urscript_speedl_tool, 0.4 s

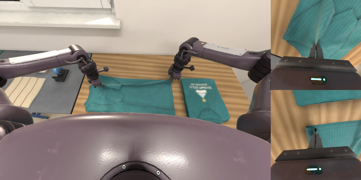R 274 598 375, 0 100 -7, -6 -7 -100, 2. L -258 589 322, 0 100 0, 37 0 -93, 3. Base. Camera 666, 0 90 44, 100 0 0

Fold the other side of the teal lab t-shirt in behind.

speedl(in_tool([-0.004, 0.090, 0.023, -0.08, 0.01, 0.00]), a=5) # right
rq_move(255) # right
speedl(in_tool([-0.034, 0.065, 0.035, 0.00, 0.00, -0.22]), a=5) # left
rq_move(244) # left
set_base([0.000, 0.000, 0.000])
